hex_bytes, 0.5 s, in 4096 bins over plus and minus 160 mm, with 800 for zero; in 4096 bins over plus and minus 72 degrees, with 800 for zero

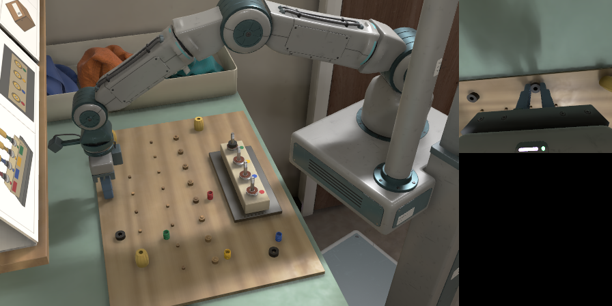R -278 843 906, 2 100 0, -26 0 97, 19. Base. Camera 867, 0 63 78, 100 0 0

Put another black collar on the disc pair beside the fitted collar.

4ED7CF584800800800E10800800800
